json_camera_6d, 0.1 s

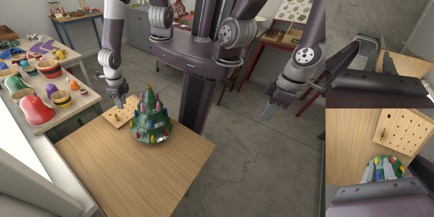R -194 -22 687, -1 71 70, 14 -69 71, 25. L 377 17 528, -2 70 71, -57 58 -59, 22. Base. Camera 1429, 1 -71 -70
{"right": {"position": [-0.194, -0.022, 0.687], "rotation": [-0.990, -0.108, 0.095, 0.143, -0.693, 0.707], "gripper": 0.025}, "left": {"position": [0.377, 0.017, 0.528], "rotation": [0.825, 0.412, -0.388, -0.565, 0.578, -0.589], "gripper": 0.022}, "base": [0.000, 0.000, 0.000]}

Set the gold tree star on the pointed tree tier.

{"right": {"position": [-0.211, -0.013, 0.708], "rotation": [-0.954, -0.219, 0.203, 0.298, -0.666, 0.683], "gripper": 0.025}, "left": {"position": [0.377, 0.017, 0.528], "rotation": [0.825, 0.412, -0.388, -0.565, 0.578, -0.589], "gripper": 0.022}, "base": [0.000, 0.000, 0.000]}
